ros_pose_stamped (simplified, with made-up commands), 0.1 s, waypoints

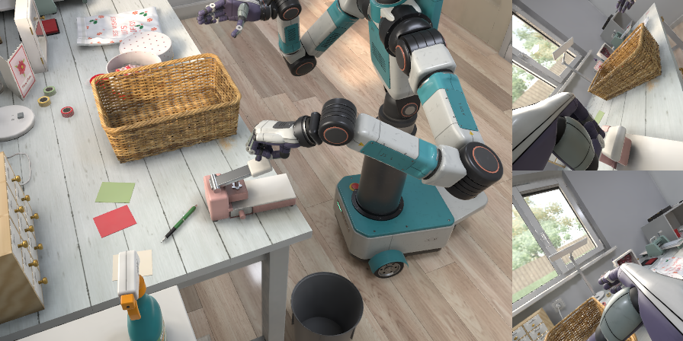R 559 -62 988, 68 70 -21, 73 -64 22, 93, tips 15 -10 122, 21 103 119, 4 105 123, -13 105 119, -28 101 98. L 524 389 892, 39 -2 -92, -73 61 -32, 0, tips 22 -45 80, 18 -50 119, 6 -37 87, -9 -32 79, -19 -32 71. Camera 664 1208 1670, -11 -70 -70, -99 17 -1
right_pose: {position: {x: 0.5592, y: -0.0620, z: 0.9880}, orientation: {x: -0.677, y: -0.383, z: -0.603, w: 0.176}}
right_gripper: {position: 0.0931}
right_thumb: {thumb_x: 0.0148, thumb_y: -0.0097, thumb_z: 0.1220}
right_index: {index_x: 0.0213, index_y: 0.1034, index_z: 0.1191}
right_middle: {middle_x: 0.0039, middle_y: 0.1051, middle_z: 0.1229}
right_ring: {ring_x: -0.0126, ring_y: 0.1054, ring_z: 0.1195}
right_little: {little_x: -0.0284, little_y: 0.1015, little_z: 0.0984}
left_pose: {position: {x: 0.5240, y: 0.3894, z: 0.8922}, orientation: {x: -0.434, y: 0.879, z: -0.096, w: 0.175}}
left_gripper: {position: 0.0000}
left_thumb: {thumb_x: 0.0217, thumb_y: -0.0453, thumb_z: 0.0799}
left_index: {index_x: 0.0176, index_y: -0.0501, index_z: 0.1194}
left_middle: {middle_x: 0.0062, middle_y: -0.0368, middle_z: 0.0871}
left_ring: {ring_x: -0.0090, ring_y: -0.0316, ring_z: 0.0785}
left_little: {little_x: -0.0191, little_y: -0.0317, little_z: 0.0706}

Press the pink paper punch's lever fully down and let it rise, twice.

right_pose: {position: {x: 0.5597, y: -0.0620, z: 0.9883}, orientation: {x: -0.677, y: -0.384, z: -0.603, w: 0.177}}
left_pose: {position: {x: 0.5239, y: 0.3895, z: 0.8722}, orientation: {x: -0.436, y: 0.877, z: -0.095, w: 0.180}}
left_thumb: {thumb_x: 0.0212, thumb_y: -0.0454, thumb_z: 0.0799}
left_index: {index_x: 0.0172, index_y: -0.0496, index_z: 0.1193}
left_middle: {middle_x: 0.0063, middle_y: -0.0367, middle_z: 0.0870}
left_ring: {ring_x: -0.0092, ring_y: -0.0314, ring_z: 0.0776}
left_little: {little_x: -0.0188, little_y: -0.0317, little_z: 0.0706}
